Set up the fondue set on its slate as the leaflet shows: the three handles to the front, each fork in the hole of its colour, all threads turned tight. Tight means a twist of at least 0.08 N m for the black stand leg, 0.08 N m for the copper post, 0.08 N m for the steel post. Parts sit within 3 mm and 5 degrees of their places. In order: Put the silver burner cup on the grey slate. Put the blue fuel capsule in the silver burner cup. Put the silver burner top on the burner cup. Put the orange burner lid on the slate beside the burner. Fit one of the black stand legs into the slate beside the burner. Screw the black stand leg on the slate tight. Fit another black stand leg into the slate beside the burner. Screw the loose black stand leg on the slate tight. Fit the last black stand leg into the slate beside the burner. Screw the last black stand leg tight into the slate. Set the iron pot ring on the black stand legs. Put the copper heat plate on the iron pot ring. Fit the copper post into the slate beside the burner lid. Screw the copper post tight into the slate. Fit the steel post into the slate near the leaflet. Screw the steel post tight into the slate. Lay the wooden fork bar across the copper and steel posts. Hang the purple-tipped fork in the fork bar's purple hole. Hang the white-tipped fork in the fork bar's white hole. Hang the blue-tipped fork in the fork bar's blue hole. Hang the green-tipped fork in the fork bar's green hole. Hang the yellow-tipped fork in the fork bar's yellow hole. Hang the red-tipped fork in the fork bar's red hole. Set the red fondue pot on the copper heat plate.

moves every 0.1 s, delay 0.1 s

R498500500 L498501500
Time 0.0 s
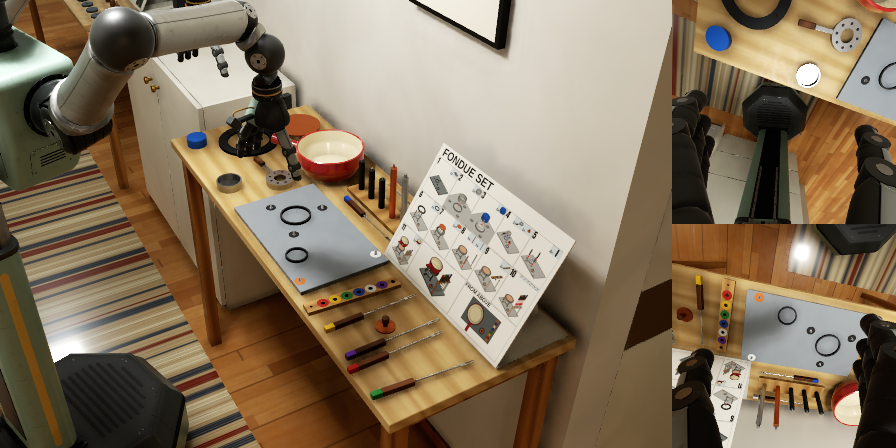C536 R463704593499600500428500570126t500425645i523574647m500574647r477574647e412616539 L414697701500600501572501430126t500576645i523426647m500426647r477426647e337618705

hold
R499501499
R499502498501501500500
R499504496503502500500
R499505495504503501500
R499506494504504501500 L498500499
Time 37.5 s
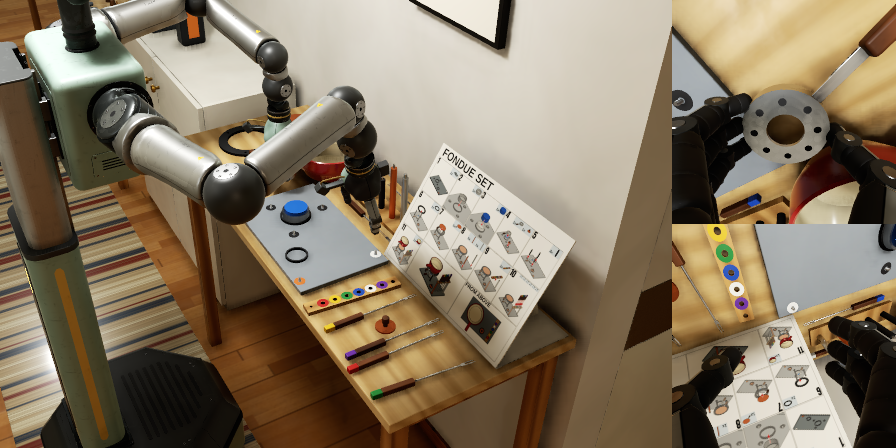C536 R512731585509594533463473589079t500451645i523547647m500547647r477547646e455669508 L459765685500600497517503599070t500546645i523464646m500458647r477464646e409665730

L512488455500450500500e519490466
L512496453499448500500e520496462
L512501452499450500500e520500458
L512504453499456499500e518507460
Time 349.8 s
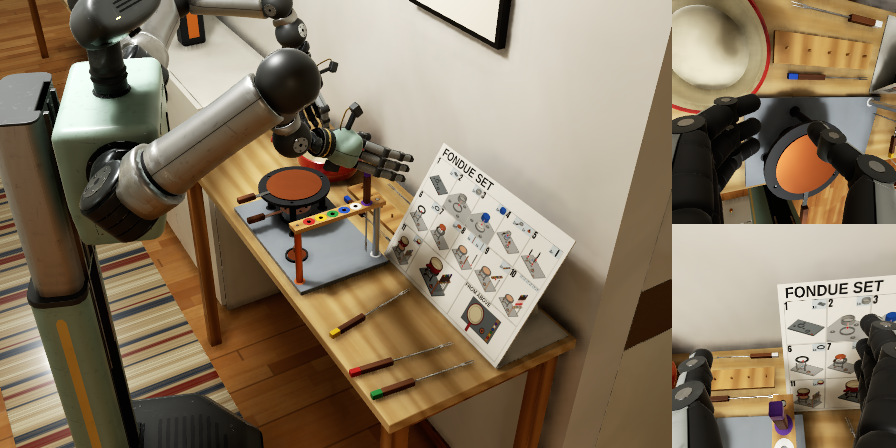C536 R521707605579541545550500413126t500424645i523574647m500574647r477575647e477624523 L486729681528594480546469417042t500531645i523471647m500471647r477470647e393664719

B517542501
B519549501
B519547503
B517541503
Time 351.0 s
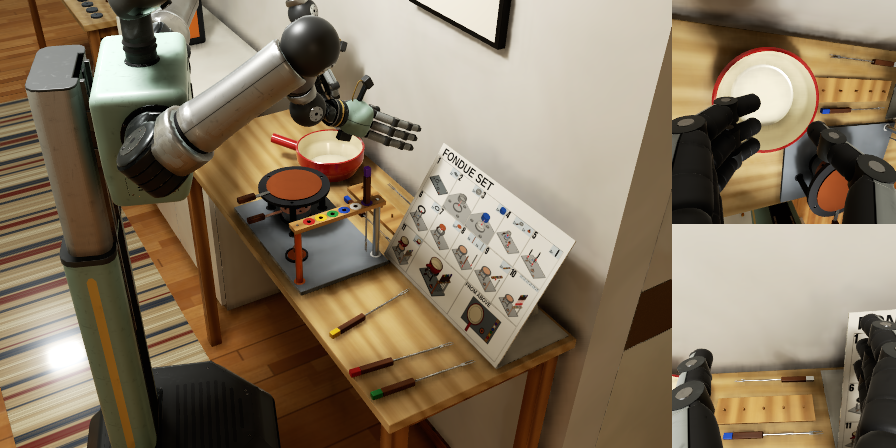C536 R528707638579541546550500414126t500424645i523574646m500574647r477575647e484624554 L492729713528594481546469417042t500531645i523471647m500471647r477470647e399664751

hold
hold
hold
R498502501501501501500t500501500i500499500r500499500
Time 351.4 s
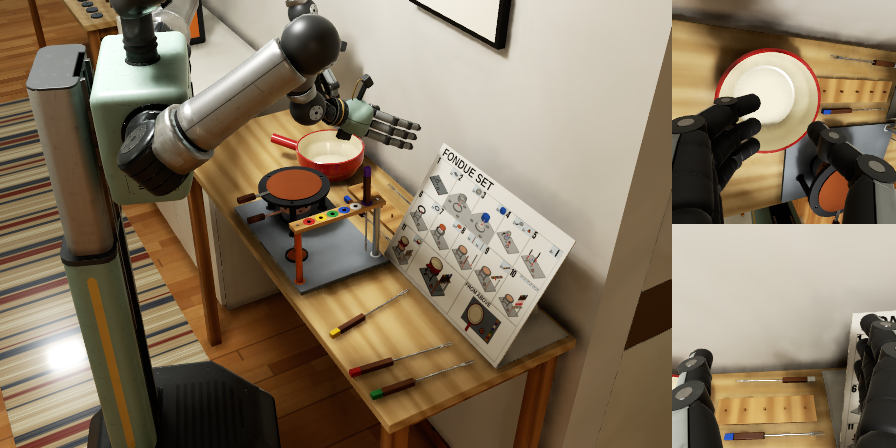C536 R528707638579541546550500414126t500424645i523574646m500574647r477575647e484624554 L491729713529594480546469417042t500531645i523471647m500471647r477470647e399664751

R501511503505503505500t500504500i500496500m500497500r500496500
R503519504511507510500t500508500i500493500m500493500r500492500
R505522503519512516500t500510500i500490500m500490500r500490500
R504521503524517522500t500511500i500490500m500489500r500490500
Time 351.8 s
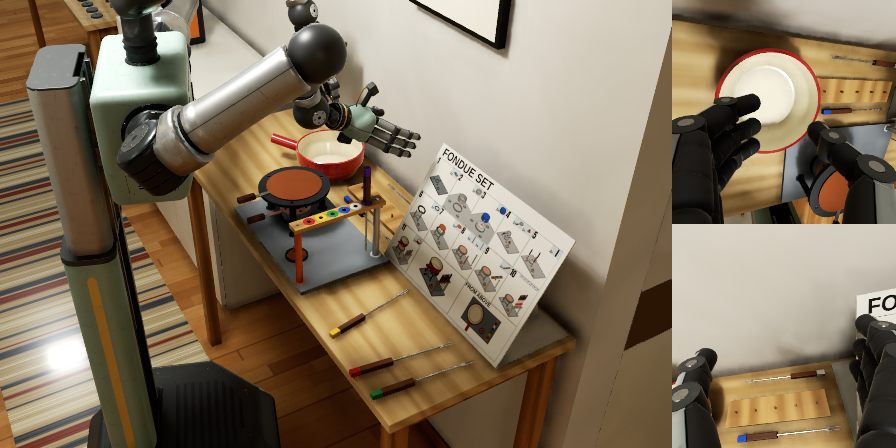C536 R529713639578544545543515411121t500429645i523568647m500569647r477568647e486628553 L492729713528594480546469417042t500531645i523471647m500471647r477470647e399664751

R503518503526519524500t500509500i500489500m500490500r500490500
R502516503527521524500t500508500i500489500m500490500r500489500e513526486
R502515503527522524500t500506500i500489500m500490500r500489500e511524487 L498501501
R502514503526523524500t500506500i500489500m500490500r500489500e510524489
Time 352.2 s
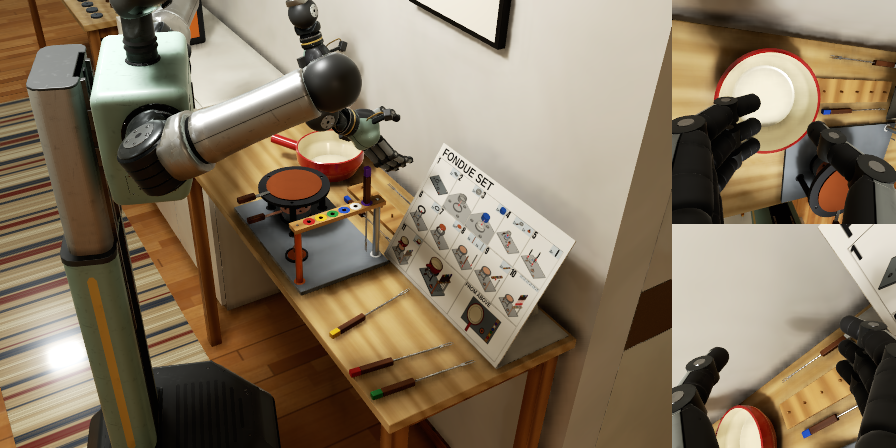C536 R531720640573554542503559419098t500440646i523555647m500556647r477556647e493638550 L492729713529594480546469417042t500531645i523471647m500471647r477470647e399664751

R503515503525524524500t500507500i500489500m500490500r500489500e509524490
R503515503524525523500t500508500i500488500m500489500r500489500
R502514503523526522500t500508500i500488500m500489500r500489500
R502514502523527522500t500509500i500488500m500489500r500489500
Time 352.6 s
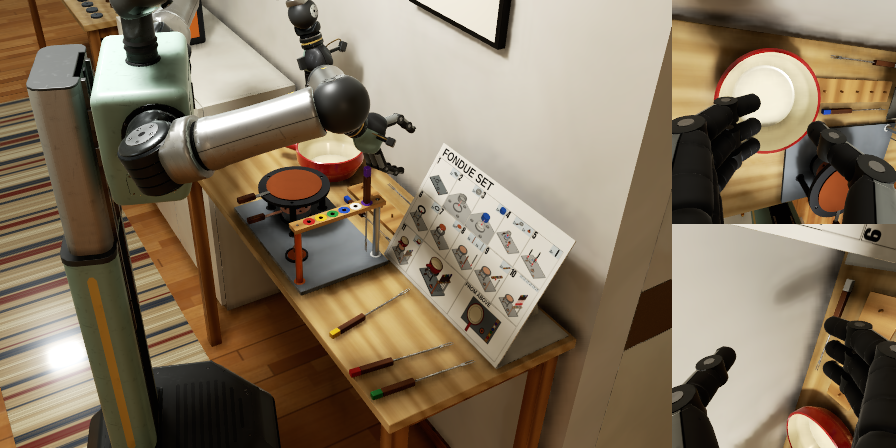C536 R533726640567564539459575448082t500446646i523544647m500546647r477544647e496648548 L491729713528594480546469417042t500531645i523471647m500471647r477470647e399664751

R503515502523528522500t500510499i500488500m500489500r500488500
R503515502522529522500t500510499i500488500m500488500r500488500
R503515503520530521500t500510499i500488499m500488499r500488499e504519501
R503514503519531520500t500510500i500488500m500488500r500488500
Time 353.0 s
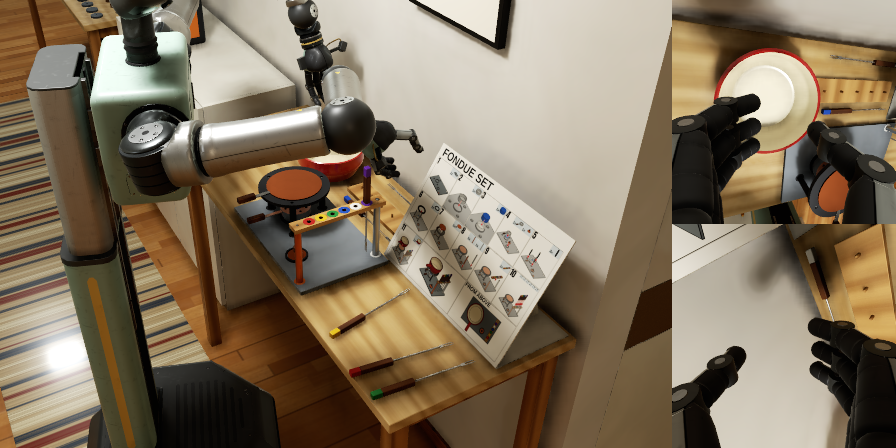C536 R535733641558574534420560505056t500457645i523528647m500531647r477530647e499658547 L492729713528594480546469417042t500531645i523471647m500471647r477470647e399664751

R502514504519532520500t500511500i500495500m500489500r500494500
R502515503518533519500t500511500i500495500m500495500r500495500
R503515502517534519500t500512500m500495500r500496500
R503515502516534518500t500512500
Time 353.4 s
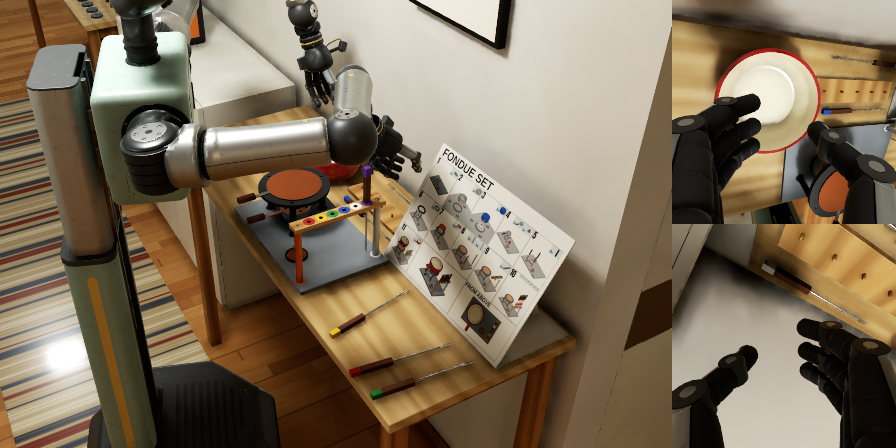C536 R536739642551581529421531552036t500467645i523520647m500520647r477521647e500666550 L491729713529594480546469417042t500531645i523471647m500471647r477470647e399664751

R503515503516535518500t500501500r500498500
R503515503515535517500t500503499i500497499m500497499r500497499e501516509
R503515503513537517500t500502500i500499500m500500499r500499500e500506512 Le510494498
R503514503512537516500t500505500i500500501e499505513 Le510493498
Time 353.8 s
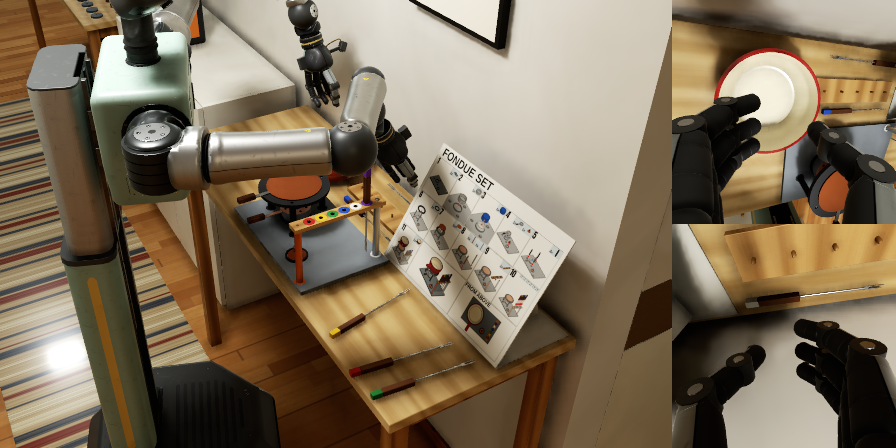C536 R538746643541588524461493592025t500474645i523517646m500517647r477518647e501674554 L491729713528594480546469417042t500531645i523471647m500471647r477470647e399664751

R503514503512537515500i500501500m500501500r500501500e499502514 Le510492498
R503516502511538515500t500501500r500500499e499505514
R503514502509538514500t500503499i500498499m500498500r500498499e498503518
R503515502508539514500t500501500i500501500m500500501r500501500e497506519
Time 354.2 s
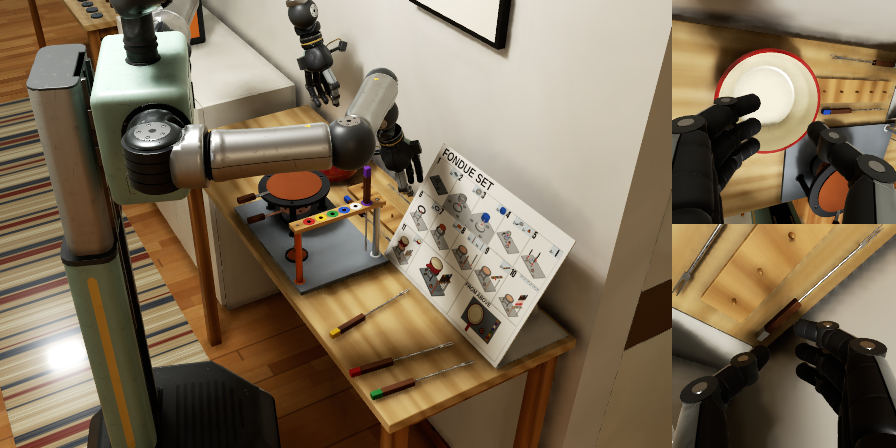C536 R540753643531593518520475595022t500478645i523518646m500518646r477517646e500675561 L492729713529594480546469417042t500531645i523471647m500471647r477470647e399663751

R504516503507540513500t500502499i500500501m500500501r500500501e496510523
R504519503506539512500t500505499i500498500m500499500r500499500
R504523503505534510500t500501500i500501500m500500499r500501500
R504526503504528508500i500501500
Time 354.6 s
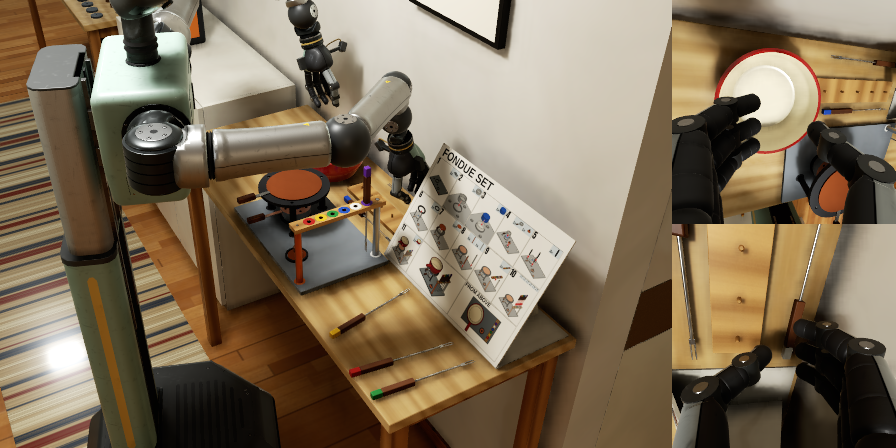C536 R543760645521597512573476564019t500481644i523517647m500517647r477517646e498678570 L491729713529594480546469417042t500531645i523471647m500471647r477470647e399664751

R503525502501517505500t500499501m500501500r500501500
R501520501500507502500
R499512501
hold
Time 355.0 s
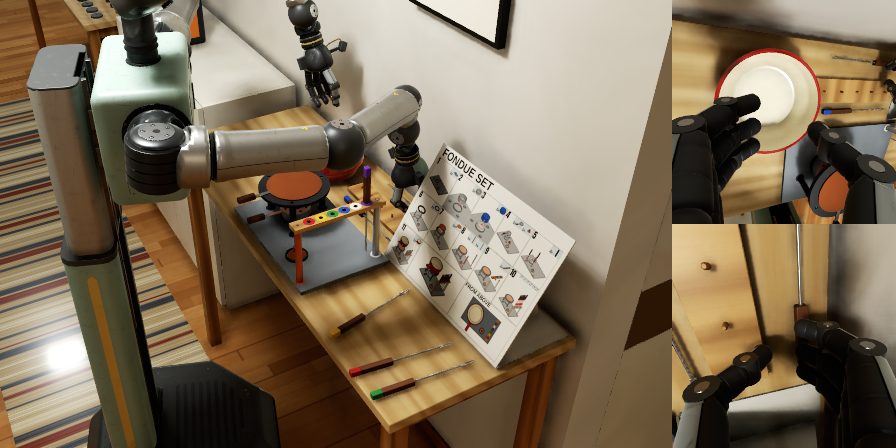C536 R544770645516598509587481546020t500480645i523518647m500518646r477518646e496685577 L492729713529594480546469417042t500531645i523471647m500471647r477470647e399664751

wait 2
R498500500
hold
R498499499
hold
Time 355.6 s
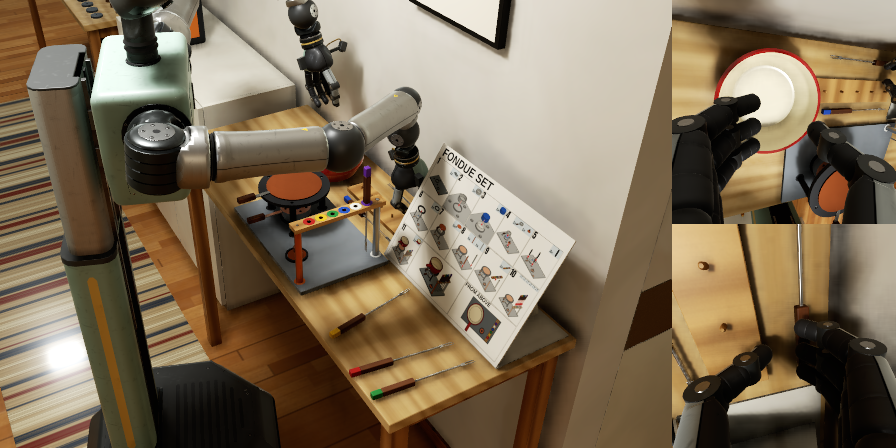C536 R544770645517598510586481546020t500480645i523518647m500518647r477518646e496686577 L491729713528594480546469417042t500531645i523471647m500471647r477470647e399664751

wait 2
Rt500508498i500504500m500503500r500504500
Rt500509497m500504501r500505501
Rt500509497i500504501m500504501r500505501
Rt500508497i500505501m500505501r500505501
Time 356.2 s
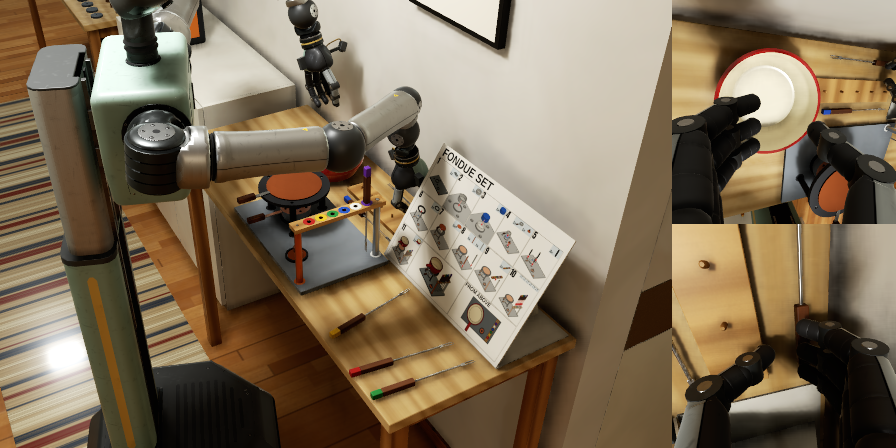C536 R544770645517598510586481546018t500484644i523520647m500520647r477520647e496685576 L491729713528594480546469417042t500531645i523471647m500471647r477470647e399664751

Rt500507497m500504500r500504500
Rt500507498i500504500r500504500
Rt500506498i500504500m500504500r500504500
Rt500506498i500504500m500504500r500504500
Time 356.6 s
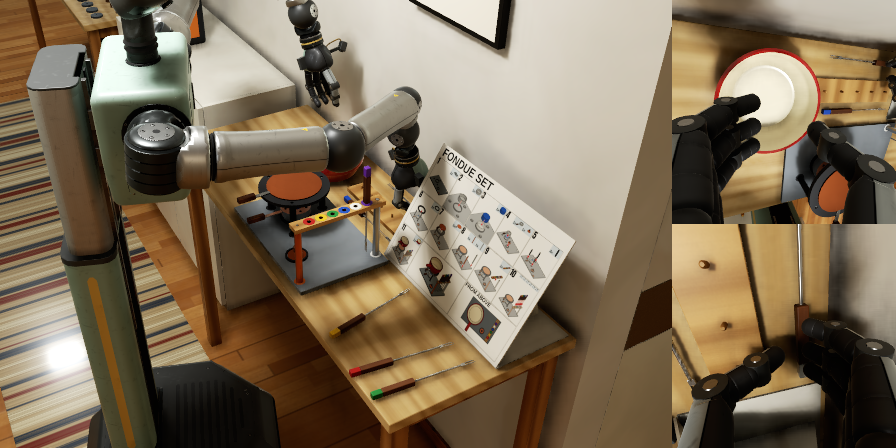C536 R544770645517598510586481546014t500493641i523525648m500524647r477525647e496685576 L491729713528594480546469417042t500531645i523471647m500471647r477470647e399664751

Rt500506498i500504500m500504500r500504500
Rt500506498i500504500m500504500r500504500
Rt500506498i500504500m500504500r500504500
Rt500506498i500504500m500504500r500504500
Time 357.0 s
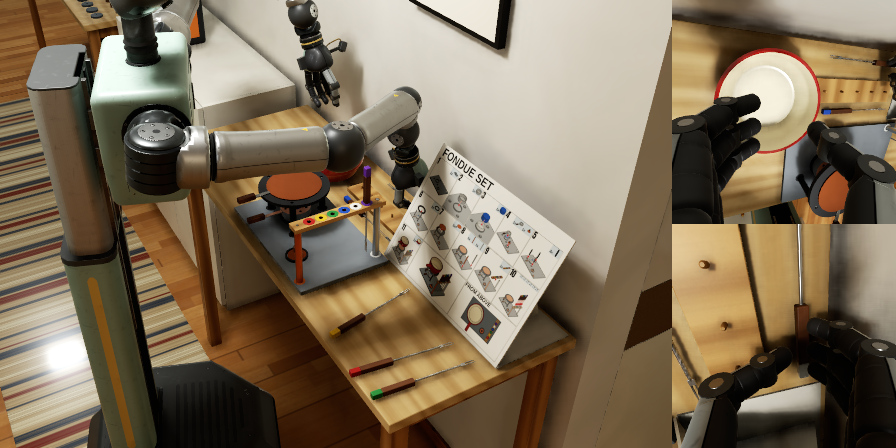C536 R544770645517598510586481546012t500499639i523529648m500529647r477530647e496685576 L491729713528594480546469417042t500531645i523471647m500471647r477470647e399664751

Rm500504500r500504500
Ri500504500m500504500r500504500
Ri500504500m500504500r500504500
Ri500504500m500504500r500504500
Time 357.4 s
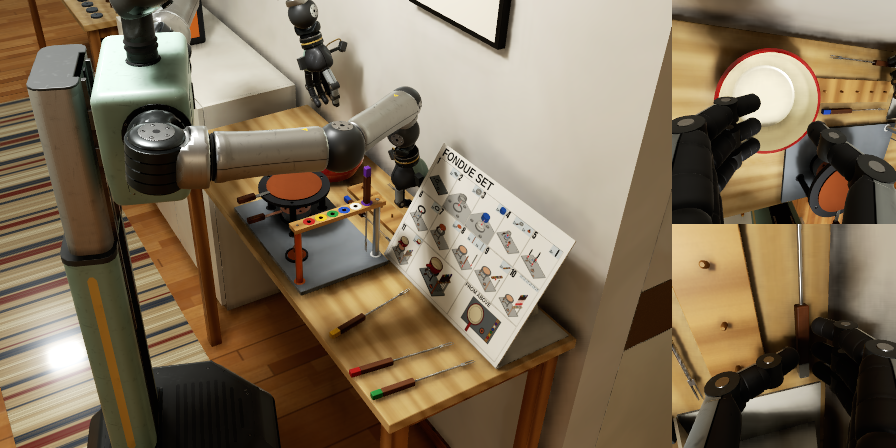C536 R544770645517598510586481546011t500504637i523533648m500533647r477534647e496685576 L491729713528594480546469417042t500531645i523471647m500471647r477470647e399664751

Ri500504500m500504500r500504500
Ri500504500m500504500r500504500
Rm500504499r500504499
Ri500503499m500504499r500504499
Ri500503499m500504499
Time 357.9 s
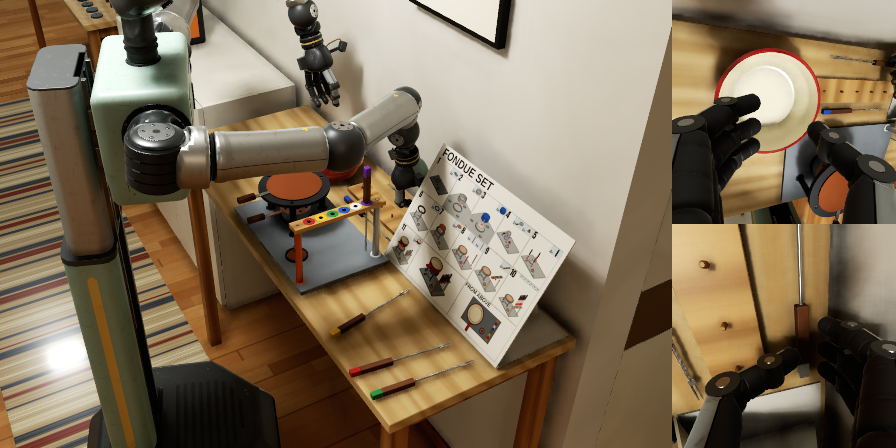C536 R544770645517598510586481546016t500505637i523539647m500538647r477539647e496685576 L491729713528594480546469417042t500531645i523471647m500471647r477470647e399664751

Ri500503499r500502500
Rm500502500
Ri500502500
hold
R498502500t500501499
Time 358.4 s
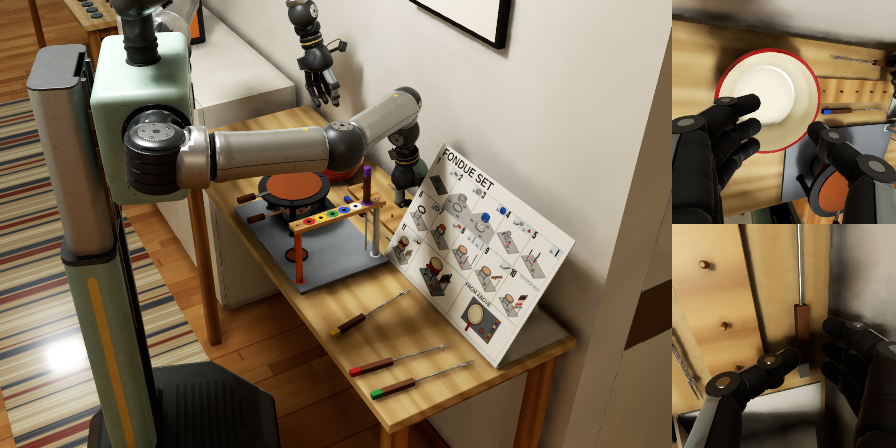C536 R544770645517598510586481546020t500505637i523542647m500542646r477542647e496685576 L491729713528594480546469417042t500531645i523471647m500471647r477470647e399664751

R499508501500500499500
R500514502
R500516502
R499515502
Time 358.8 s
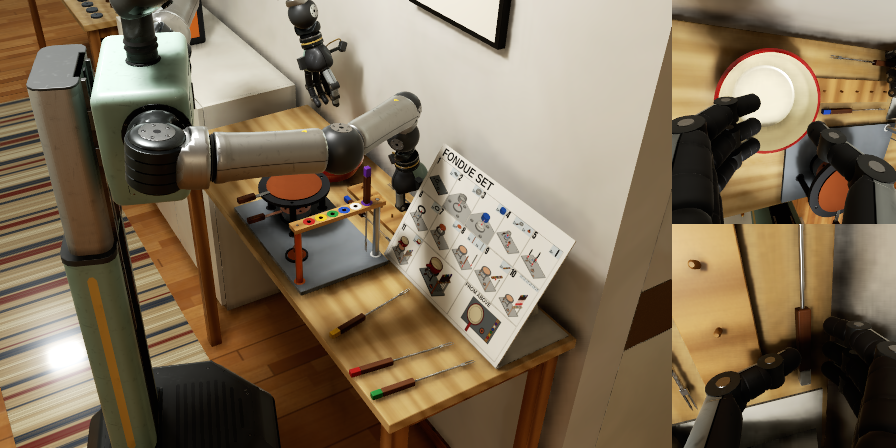C536 R545774646517598510586480546019t500505636i523543647m500542646r477542647e495687577 L491729713528594480546469417042t500531645i523471647m500471647r477470647e399664751

R498509500
hold
hold
R498502500
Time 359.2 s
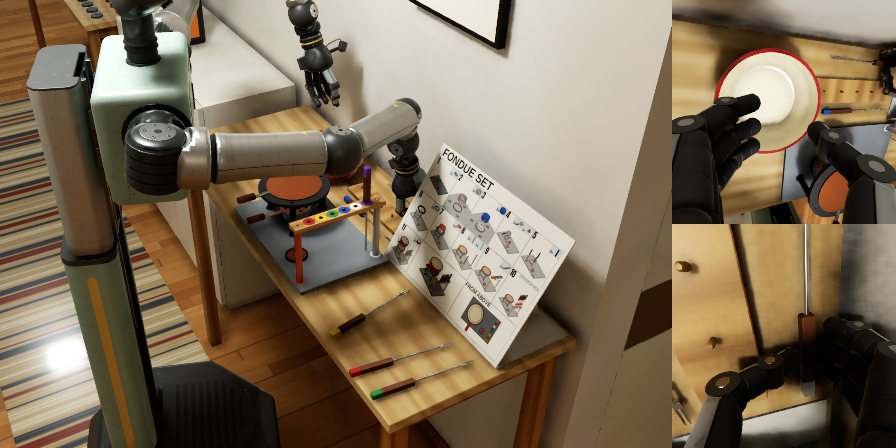C536 R545777646518598510586480546019t500505636i523543647m500542646r477542647e495689578 L491729713528594480546469417042t500531645i523471647m500471647r477470647e399664751

R498504500
R498505500
R498504500
R498504500
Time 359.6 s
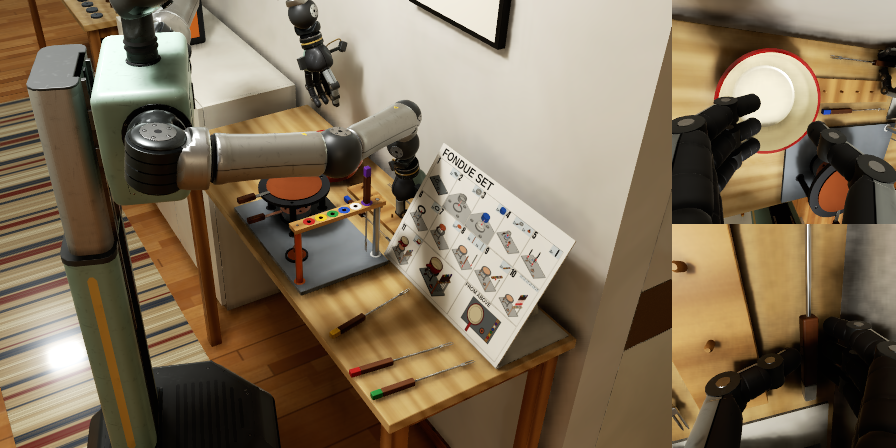C536 R545779646518598510586480546019t500505636i523543647m500542646r477542647e494690578 L491729713528594480546469417042t500531645i523471647m500471647r477470647e399664751

R497505500
R498500500
hold
R498500500
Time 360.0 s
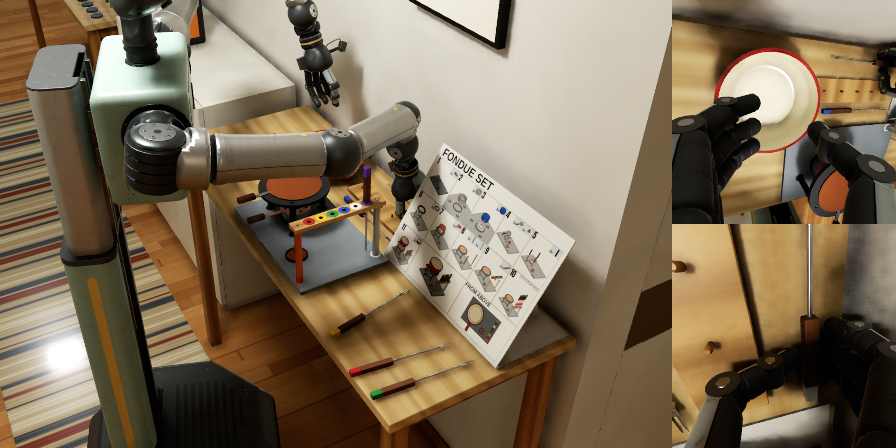C536 R545779646518598510586479546020t500505636i523543647m500543646r477543647e494690578 L491729713529594480546469417042t500531645i523471647m500471647r477470647e399664751

hold
hold
hold
Ri500490500m500490500r500490500
hold
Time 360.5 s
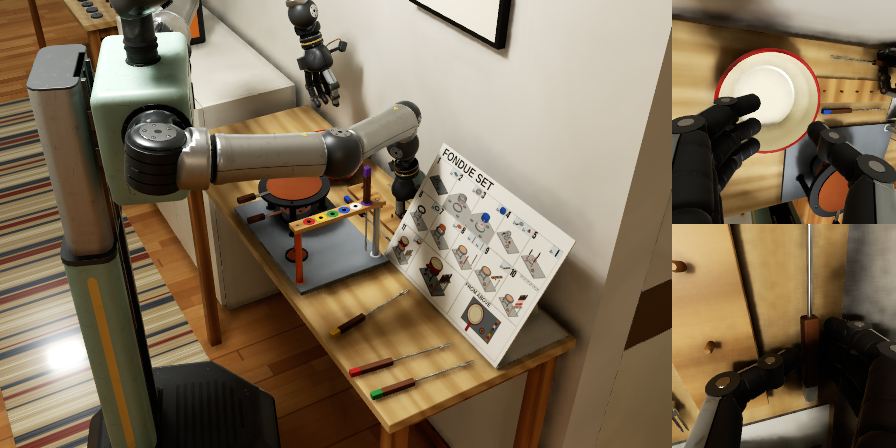C536 R545779646518598510586480546020t500505636i523543647m500543646r477543647e494690578 L491729713528594480546469417042t500531645i523471647m500471647r477470647e399664751

Ri500490500m500490500r500489500
Ri500490500m500490500r500489499
Ri500490500m500491500r500489499
Ri500490499m500491500r500489499
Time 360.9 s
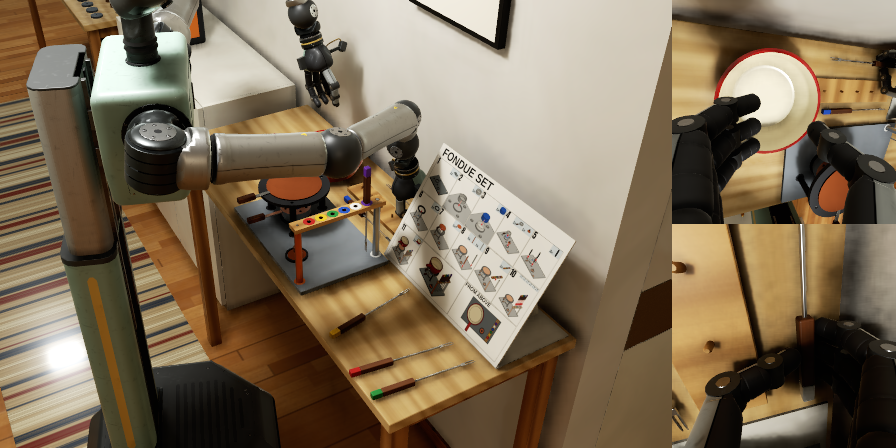C536 R545778646518598510586479546011t500505636i523534647m500534647r477535647e494690578 L491729713529594480546469417042t500531645i523471647m500471647r477470647e399664751

Rt500499501i500490499m500491499r500491499
Rt500498503i500490499m500490499
Rt500498503m500492499
hold
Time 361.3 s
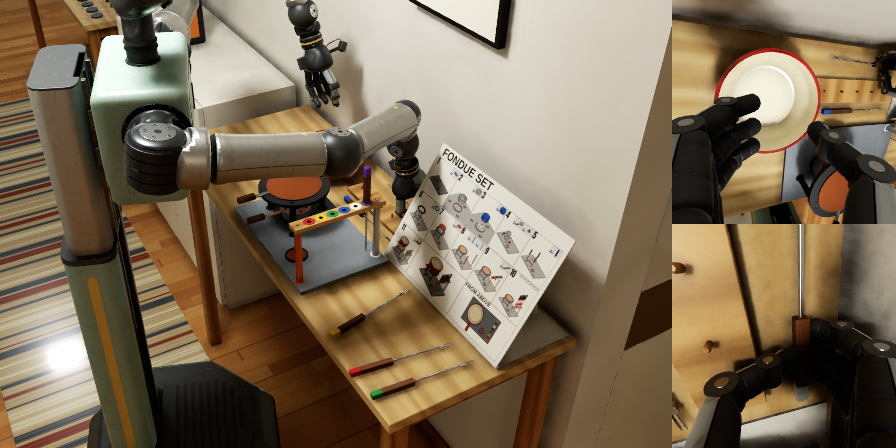C536 R545778646518598510586479546008t500503637i523529647m500529647r477528646e495690578 L491729713529594480546469417042t500531645i523471647m500471647r477470647e399664751

hold
hold
R496498499t500505496
R496491499t500506494
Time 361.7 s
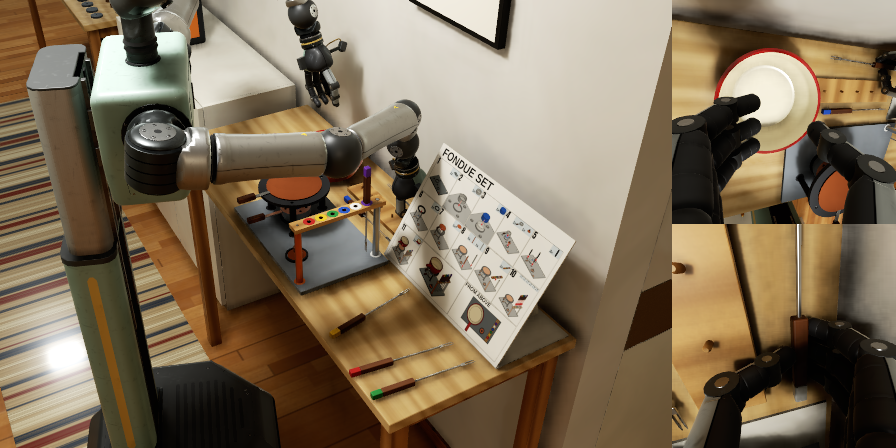C536 R545778646518598510586479546008t500501639i523528647m500527647r477527646e495690578 L491729713529594480546469417042t500531645i523471647m500471647r477470647e399664751

R497482499t500509493m500494499
R495475498t500510492i500493499m500493499
R489463495t500511493e506477488
R482452492t500512494e508463482
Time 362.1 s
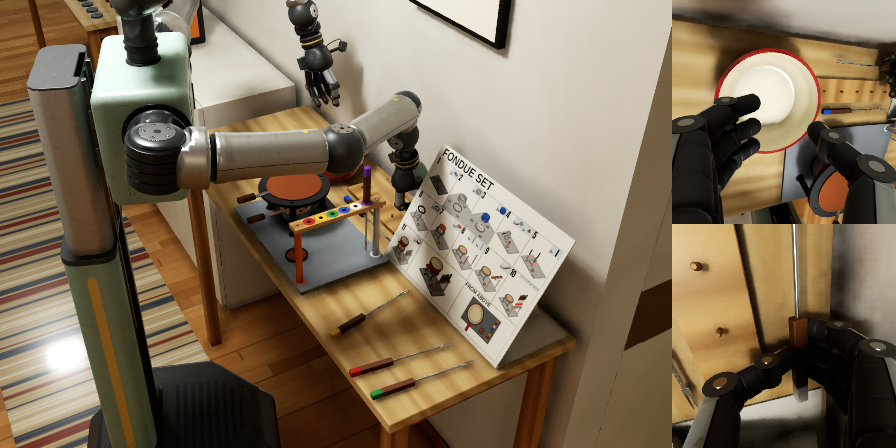C536 R544771645518598510586480546006t500503637i523527647m500527647r477527647e496687576 L492729713528594480546469417042t500531645i523471647m500471647r477470647e399664751

R479444490e506452480
R477440488e502443480
R476441485e496438479
R475443481e490435476
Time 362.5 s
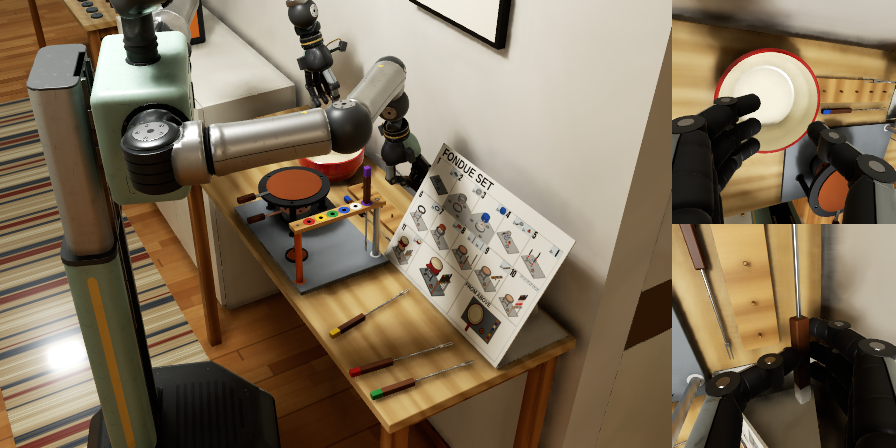C536 R537748641518598510586479546005t500505637i523528648m500528648r477529647e499666567 L491729713528594480546469417042t500531645i523471647m500471647r477470647e399663751

R477449471e486439469
R483455465e486452464
R501455475e484460480
R519452490e484468500
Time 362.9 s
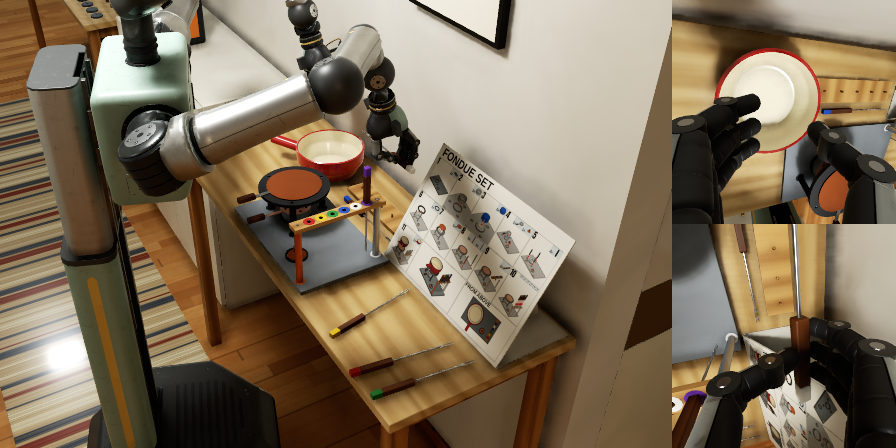C536 R529728631518598509586479546005t500505637i523528648m500528648r477529647e493641553 L491729713529594480546469417042t500531645i523471647m500471647r477470647e399664751

R523459502e487479513
R517472505e489484516
R508485504e493491511
hold
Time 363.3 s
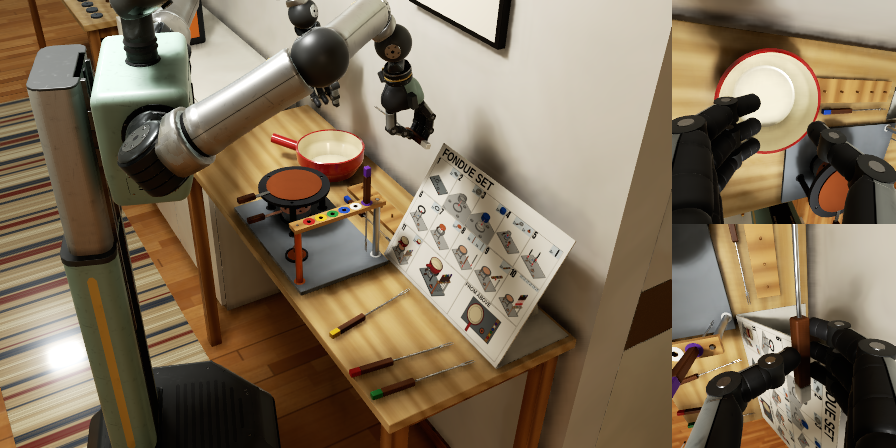C536 R537708627517598509586480546005t500505637i523528648m500528648r477529647e487628556 L492730714528594480546469417042t500531645i523471647m500471647r477470647e399664751

hold
hold
R499501501
hold
